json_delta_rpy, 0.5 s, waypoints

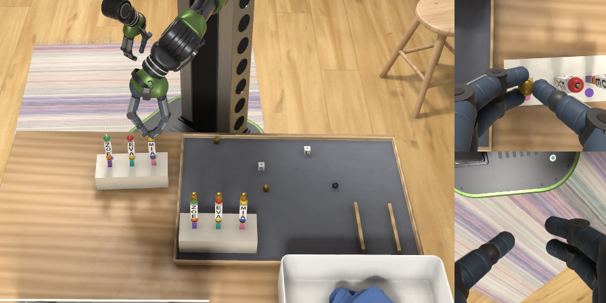R 73 -199 641, 0 -1 -100, 100 0 0, 27, tips 0 -23 145, 12 22 147, -12 22 147. L 565 357 984, 34 25 -91, 57 -82 -1, 3, tips 0 10 145, 12 -10 146, -12 -11 146. Base. Camera 1330 1181 2102, -54 -42 -73, -63 78 2

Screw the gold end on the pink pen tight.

{"right": {"position": {"x": 0.0, "y": 0.9, "z": 0.2}, "rotation": {"roll": -0.3, "pitch": -0.1, "yaw": 0.1}, "thumb": {"thumb_x": 0.0, "thumb_y": -0.3, "thumb_z": 0.1}, "index": {"index_x": 0.0, "index_y": -0.4, "index_z": 0.4}, "middle": {"middle_x": 0.0, "middle_y": -0.4, "middle_z": 0.4}}, "left": {"position": {"x": -2.8, "y": 1.5, "z": 0.1}, "rotation": {"roll": -0.3, "pitch": -0.2, "yaw": -21.1}, "grip": 0.00, "thumb": {"thumb_x": 0.0, "thumb_y": -9.9, "thumb_z": -4.5}, "index": {"index_x": 0.0, "index_y": 7.7, "index_z": -3.1}, "middle": {"middle_x": 0.0, "middle_y": 10.6, "middle_z": -4.2}}, "base": {"forward": -0.1, "left": -0.3, "turn_left": 0.0}}
